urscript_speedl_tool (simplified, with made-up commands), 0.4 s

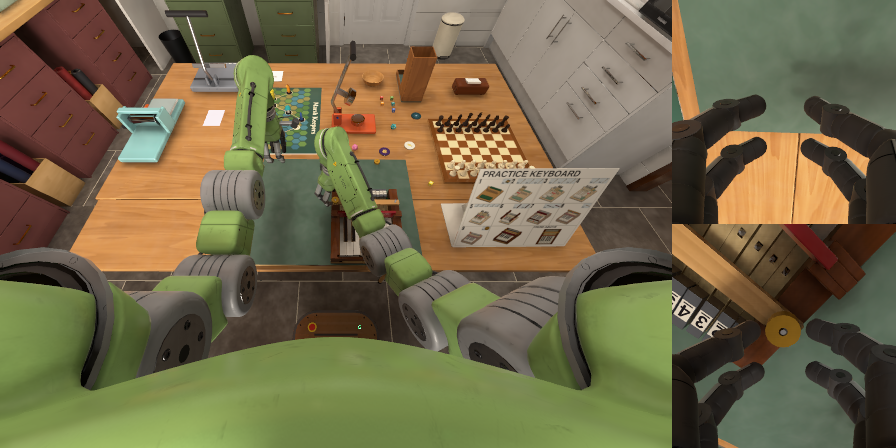R -14 684 459, -2 100 2, -74 0 -67, 32, tips 19 -24 146, 18 24 147, -18 25 146, -18 -24 147. L -198 572 553, -1 100 0, 1 0 -100, 27, tips 18 22 147, 18 -21 147, -18 -21 147, -18 22 147. Base. Head 0 63. Camera 1571, 0 89 45, 100 0 0

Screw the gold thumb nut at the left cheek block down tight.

right: speedl(in_tool([0.000, 0.000, 0.005, 0.00, -0.01, 0.05]), a=5)
right: rq_move(192)
right: set_thumb([0.000, 0.005, 0.000])
right: set_index([0.000, -0.006, 0.000])
right: set_middle([0.000, -0.006, 0.000])
right: set_ring([0.000, 0.008, 0.000])
left: speedl(in_tool([0.000, 0.000, 0.000, 0.00, 0.00, 0.00]), a=5)
left: rq_move(200)
left: set_thumb([0.000, 0.000, 0.000])
left: set_index([0.000, 0.000, 0.000])
left: set_middle([0.000, 0.000, 0.000])
left: set_ring([0.000, 0.000, 0.000])
set_base([0.000, 0.000, 0.000])
set_head([0.00, 0.00])
